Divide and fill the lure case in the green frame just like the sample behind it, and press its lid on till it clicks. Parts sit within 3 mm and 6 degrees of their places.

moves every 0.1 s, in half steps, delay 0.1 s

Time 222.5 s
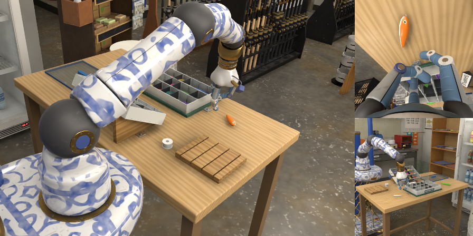C532 R547642513498600507402497521032t500527607i520511647m481511647e511552441

R517500492495576505500
R517500492495576503500t500500497
R515500492495574503500t500500497
R517498490495574503500t500500497
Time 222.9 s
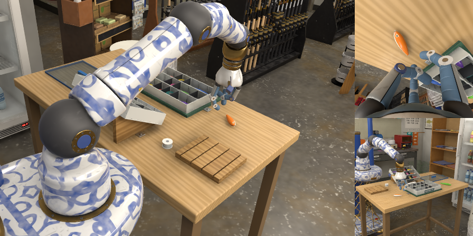C532 R551642511499600505434496575033t500527602i520511647m481511647e510553443

R518500488495574503500t500500497
R517506490498564502500
R515510492498550502500
R511506493498528502500t500501501
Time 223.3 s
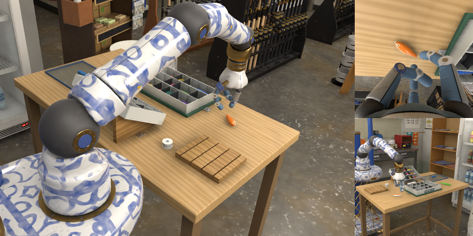C532 R554643509499600504468496595033t500527600i520511647m481511647e509554445

R504502499500510500500
Rt500501502
hold
R500502498t500500501
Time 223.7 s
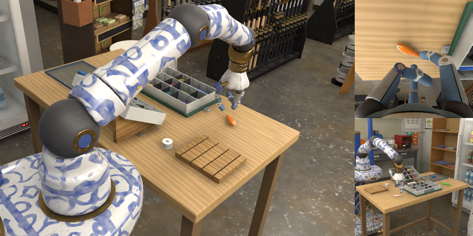C532 R555644509499600504472496596033t500529602i520511647m481511647e509554445

R502516500500502500500
R506530501500506500500
R506534503
R502530500500502500500
